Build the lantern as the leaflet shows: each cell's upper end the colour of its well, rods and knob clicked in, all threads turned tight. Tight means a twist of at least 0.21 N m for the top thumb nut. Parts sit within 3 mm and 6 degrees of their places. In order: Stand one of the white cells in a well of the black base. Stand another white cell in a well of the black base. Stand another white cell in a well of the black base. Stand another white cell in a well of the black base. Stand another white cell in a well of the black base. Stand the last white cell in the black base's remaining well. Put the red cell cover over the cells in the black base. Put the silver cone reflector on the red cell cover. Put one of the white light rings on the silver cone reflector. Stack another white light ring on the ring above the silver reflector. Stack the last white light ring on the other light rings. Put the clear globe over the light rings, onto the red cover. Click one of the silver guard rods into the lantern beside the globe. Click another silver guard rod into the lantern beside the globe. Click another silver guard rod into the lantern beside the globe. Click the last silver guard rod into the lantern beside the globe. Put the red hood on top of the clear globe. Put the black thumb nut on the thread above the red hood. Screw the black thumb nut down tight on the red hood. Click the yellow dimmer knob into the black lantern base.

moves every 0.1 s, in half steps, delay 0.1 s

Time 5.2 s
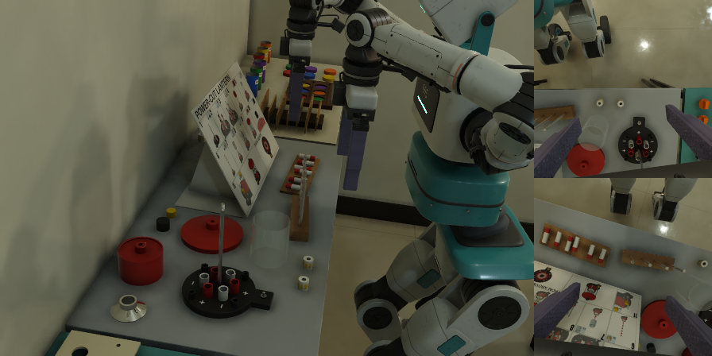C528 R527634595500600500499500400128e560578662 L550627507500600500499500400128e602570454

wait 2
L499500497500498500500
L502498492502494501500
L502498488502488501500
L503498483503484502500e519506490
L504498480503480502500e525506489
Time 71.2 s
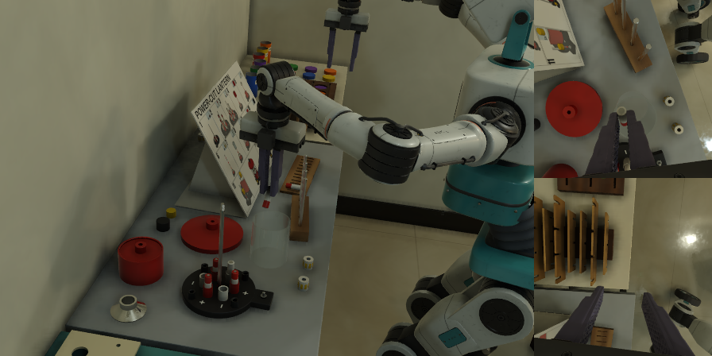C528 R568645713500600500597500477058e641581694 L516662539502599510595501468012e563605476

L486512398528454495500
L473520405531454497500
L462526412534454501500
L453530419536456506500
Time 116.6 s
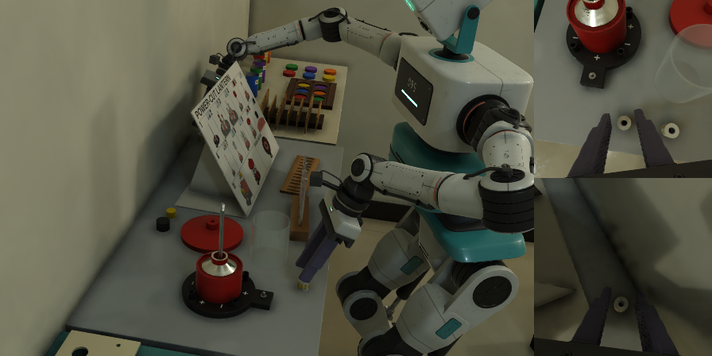C528 R463691682463585462428500569036e559609708 L535691511460592496489499599036e604608455

L498528499
L500524500
hold
L500504500
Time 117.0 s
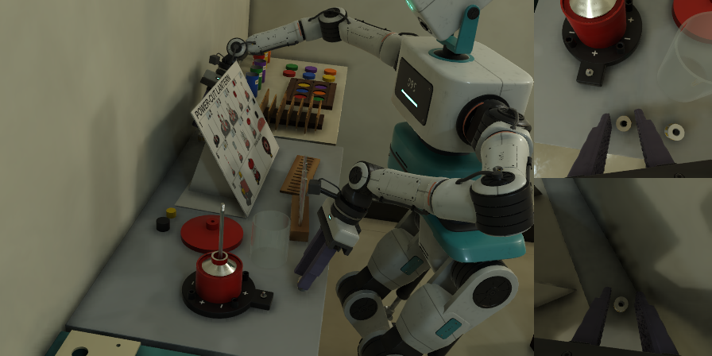C528 R463691682463585462428500569036e559609708 L535697511460591495489500599036e602610455

hold
L500500500500502500464
hold
hold
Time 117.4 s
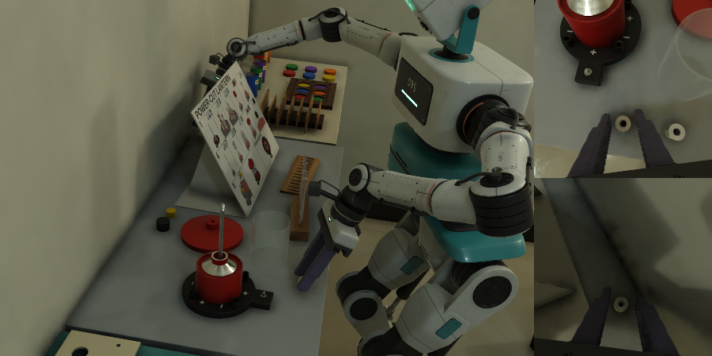C528 R463691682463585462428500569036e559609708 L535697511460591496490500599036e602610455

hold
hold
hold
L498488499
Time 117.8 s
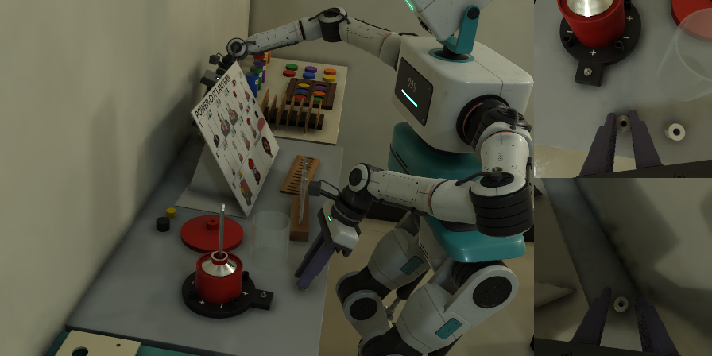C528 R463691682463585462428500569036e559609708 L535697511460591496490500599020e602610455

L498464499
L488442498500502500500
L472432493500506500500
L457430490500510500500e501470503
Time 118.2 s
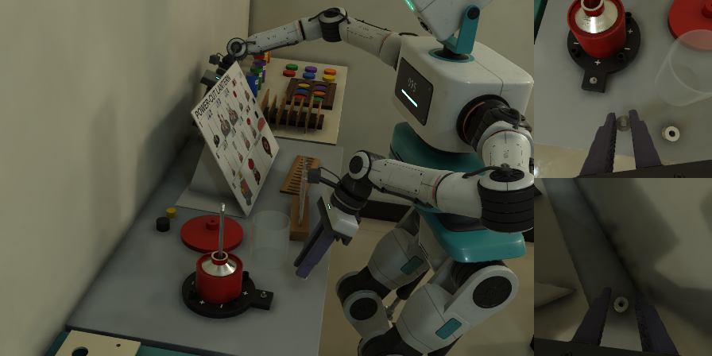C528 R463691682463585462428500569036e559609708 L533688510460591496491500600020e604608455

L452430487500512500500e497468505
L449430488500512500500
L449432488500510500500
L449432488499510502500
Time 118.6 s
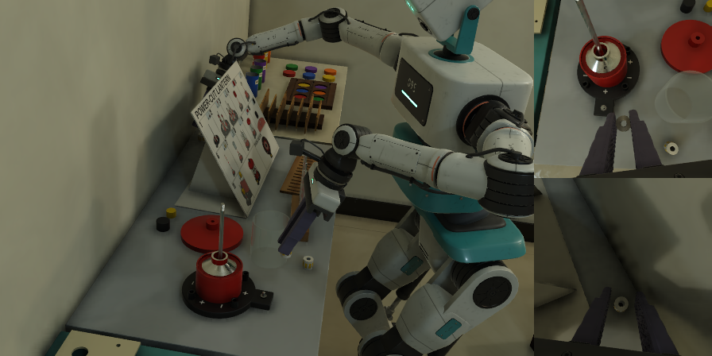C528 R463691682463585462428500569036e559610708 L522672508460592500500500600020e604602456

L449432488499512502500
L450432486500512500500
L449432488500512500500
L448432487499512502500e478472515
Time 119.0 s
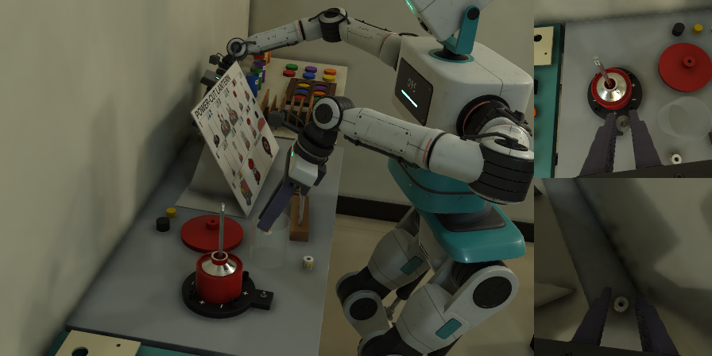C528 R463691682463585462428500569036e559609708 L511657505460592504508500600020e600597458

L448432487499510502500
L454438488500510500500
L462448490500510500500
L474464493499506502500
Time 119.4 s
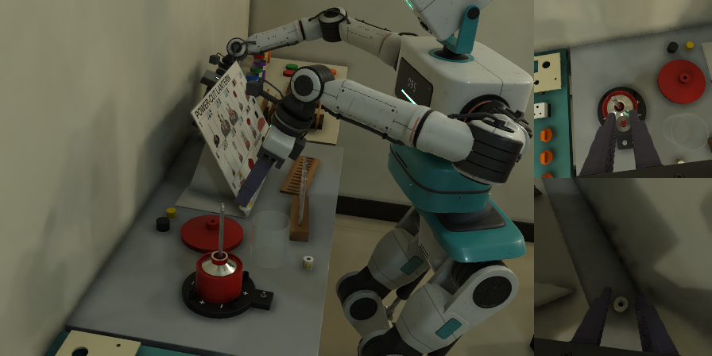C528 R463691682463585462428500569036e559609708 L501643503460592507517500599020e594592462

L488484498
hold
hold
hold
L483500497
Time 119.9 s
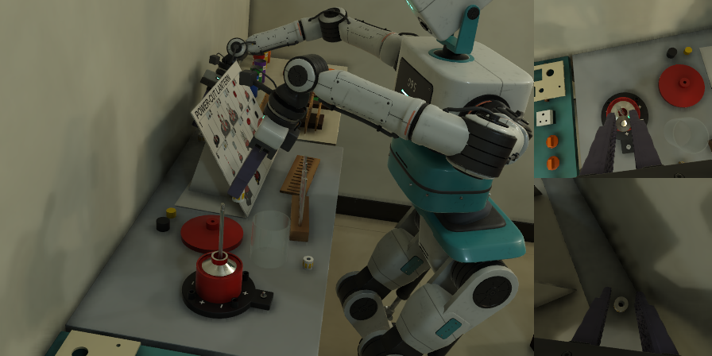C528 R463691682463585462428500569036e559609708 L498640502460591507519500598020e591590464

L467502498
L466508499
L474512497
L486512497
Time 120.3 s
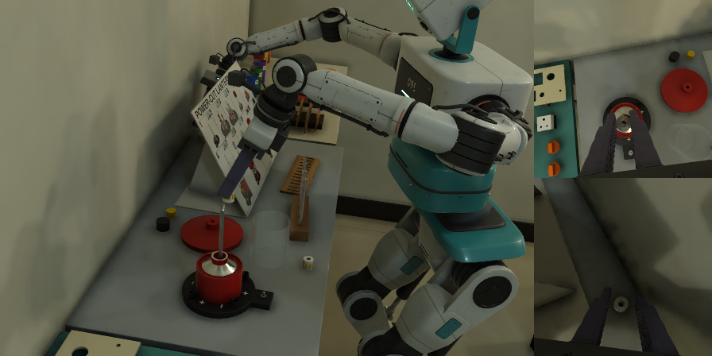C528 R463691682463585462428500569036e559609708 L493640502460591508519500598020e587590466

L496518500
L500528500
L500540500
L500554500
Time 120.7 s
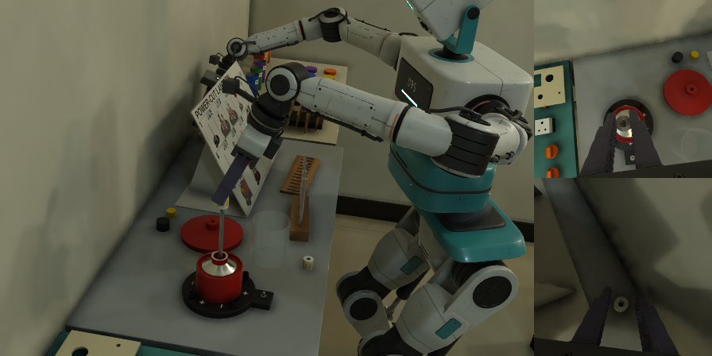C528 R463691682463585462428500569036e559609708 L491645502460591507519500598020e586592466

L501566498e501518494
L500568500e501520494
L500568500e495522497
L500566500e497522496
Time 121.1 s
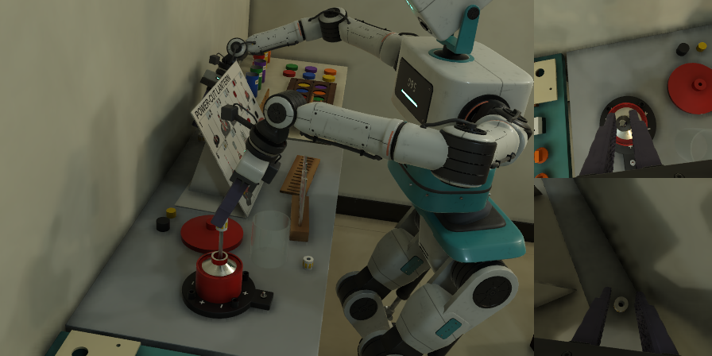C528 R463691682463585462428500569036e559609708 L491658502460591507519500598020e586596465

L500558500e497520498
L501546498e499516497
L500532500
L500524500
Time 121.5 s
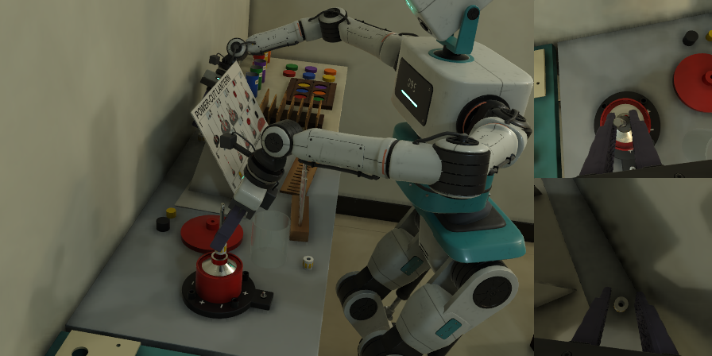C528 R463691682463585462428500569036e559609708 L491671502460591508519500598020e586601464

L500524500
L500514500
L500504500
hold
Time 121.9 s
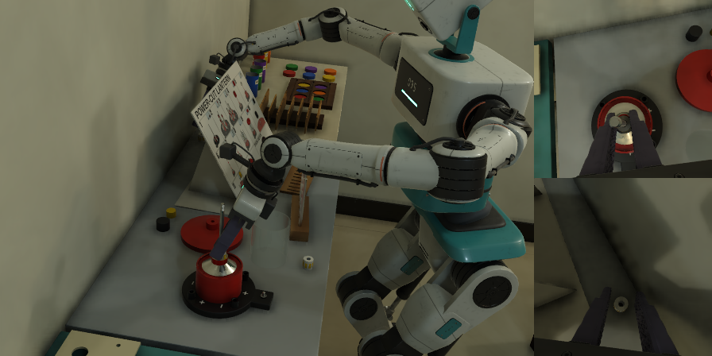C528 R463691682463585462428500569036e559609708 L491675502460591507519500598020e585602464

hold
L501502498501500498510
hold
L500502500
hold
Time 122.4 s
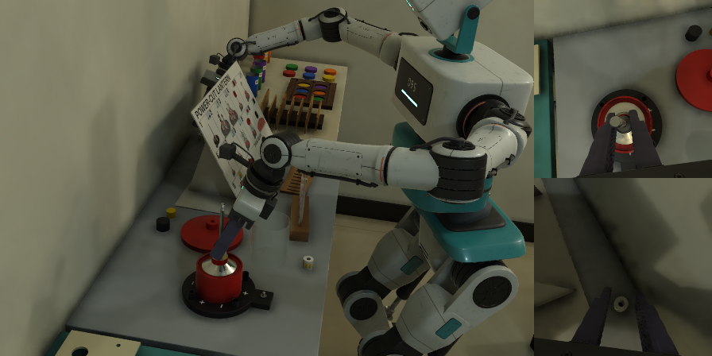C528 R463691682463585462428500569036e559609708 L491675501460591508519500598029e585602464

hold
hold
L510490499
L528476495
L545470497500502500506
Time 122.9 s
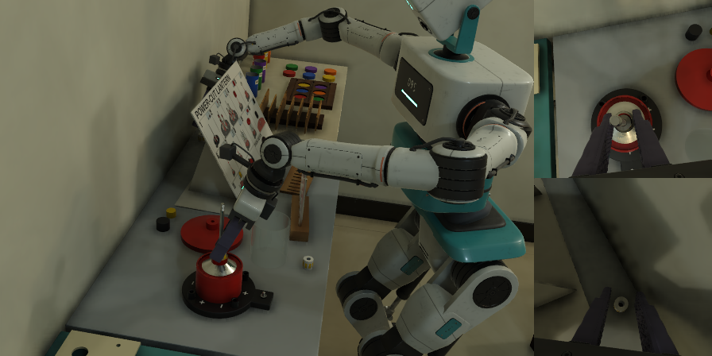C528 R463691682463585462428500569036e559609708 L492675501460591508519500598030e586602464

L558480507500506500500
L568500522500508500500
L578522536501512498500
L583534548501514498500e536510485
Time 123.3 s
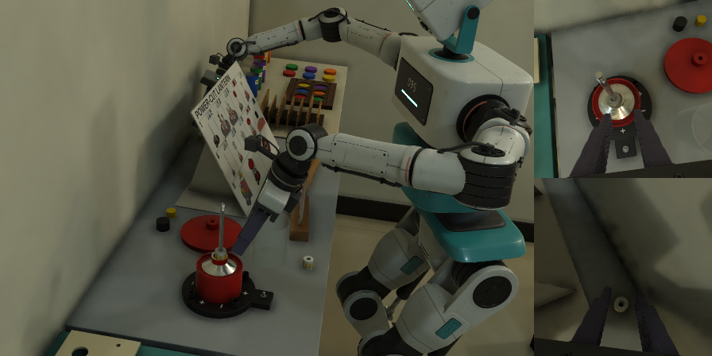C528 R463691682463585462428500569036e559609708 L504671503460591509522500598036e595602459

L585540554499516497500e533508486
L582538559499514497500e525510489
L579536564501512498500e512512495
L572532568501512498500e501510498
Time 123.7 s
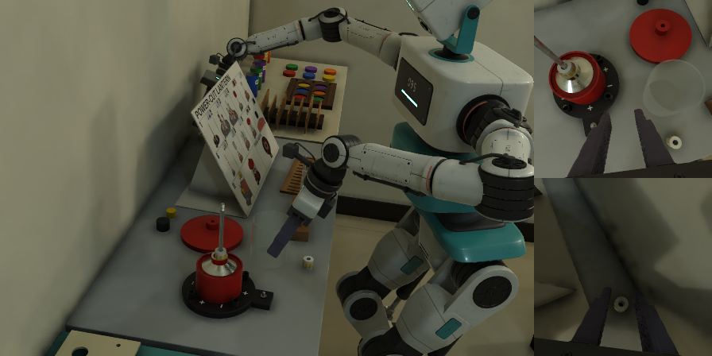C528 R463691682463585462428500569036e559609708 L523679515462592513533500595036e603604456

L567530565501510498500e493508501
L552532554500508500500e485510503
L532540536e483516502
L515536518503502499500e489512503
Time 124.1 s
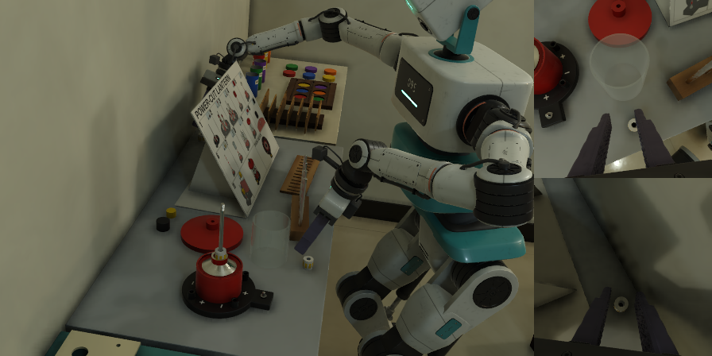C528 R463691682463585462428500569036e559609708 L537686528463592516540500592036e601606456

L506520506
L502506501
L500504500
hold
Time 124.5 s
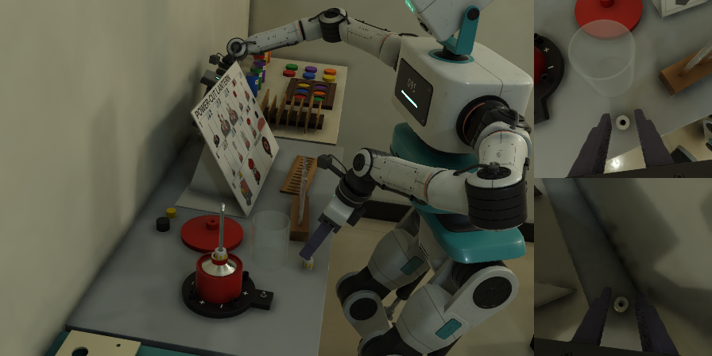C528 R463691682463585462428500569036e559610708 L539691530463591517540499592036e600608456

hold
hold
L497512498
L495524497497500501500
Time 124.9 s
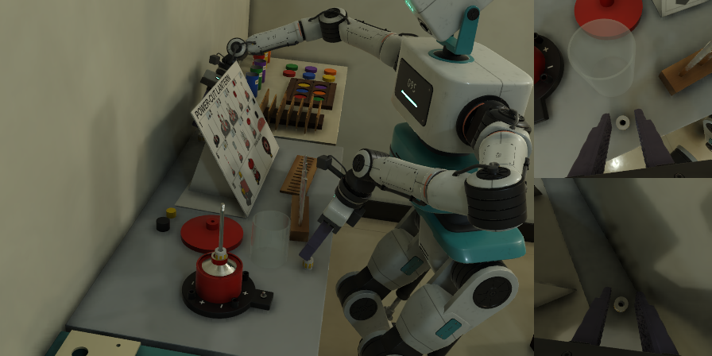C528 R463691682463585462428500569036e559610708 L539692530463591517540499592036e600608456

L497528498
L500524500
L500514500
hold
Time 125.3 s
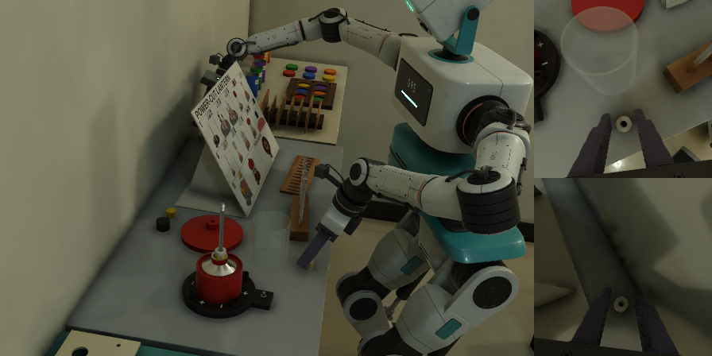C528 R463691682463585462428500569036e559610708 L539697530463592516540500591036e598611457

hold
L500498500500500500464
hold
hold
hold
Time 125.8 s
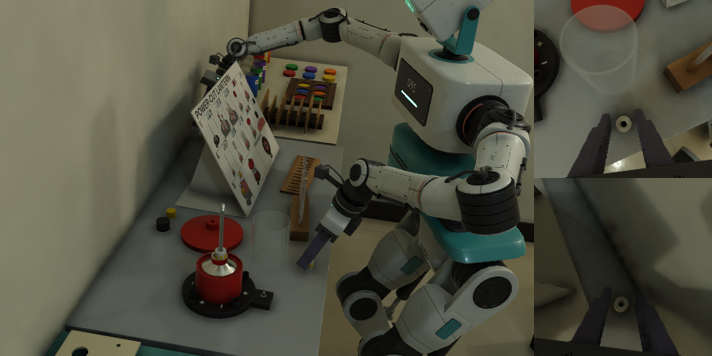C528 R463691682463585462428500569036e559610708 L538697530463592516540500592036e597611457

hold
hold
L500496500
L498476499
